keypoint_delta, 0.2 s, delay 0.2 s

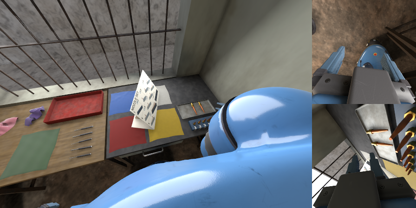R 477 651 449, -37 58 73, -15 74 -66, 29. L -562 778 -165, 0 100 0, 35 0 94, 94. Base. Head -25 54. Camera 1661, 0 81 58, 100 0 0

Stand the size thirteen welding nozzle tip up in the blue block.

R491492530481521480512521480 L500500500 B500500500
